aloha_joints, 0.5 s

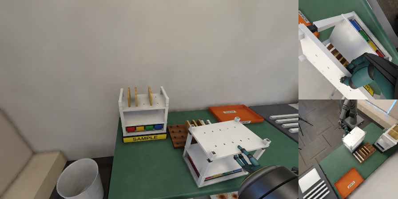R joints 70 4 -10 131 78 71 48, 324 -284 976, 96 9 26, 26 1 -97, 7, tips 12 29 104, 17 49 105, 3 49 104. Torso joints 443. Base. Camera 28 147 1439, 85 -10 -52, -12 -99 0
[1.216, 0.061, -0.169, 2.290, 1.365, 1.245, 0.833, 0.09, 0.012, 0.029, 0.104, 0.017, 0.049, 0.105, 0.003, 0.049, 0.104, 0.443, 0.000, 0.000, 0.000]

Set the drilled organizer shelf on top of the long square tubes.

[1.217, 0.108, -0.171, 2.302, 1.394, 1.246, 0.770, 0.00, 0.015, 0.054, 0.093, 0.017, 0.036, 0.100, 0.004, 0.041, 0.100, 0.443, 0.000, 0.000, 0.000]
